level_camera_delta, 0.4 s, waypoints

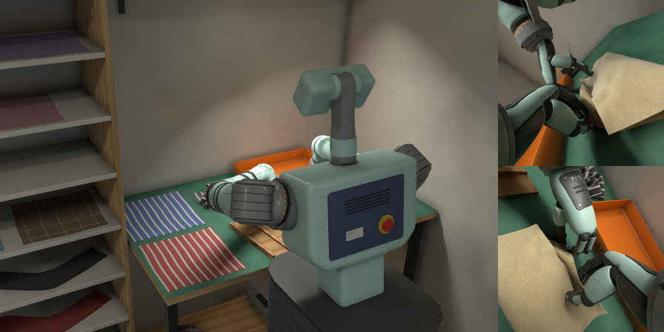R 248 979 1748, 27 93 -26, -68 38 63, 23, tips 13 18 105, 17 54 106, 3 53 105. L 175 997 1737, 20 97 17, -73 26 -63, 12, tips 13 -27 104, 18 -52 105, 4 -51 106. Base. Camera 1013, 1 44 90, 100 -2 0

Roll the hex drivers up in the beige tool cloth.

R496502502502502500483t500510500i500490500m500492500 L500500500500500500501t501501500i500500501m500500500 B500501500
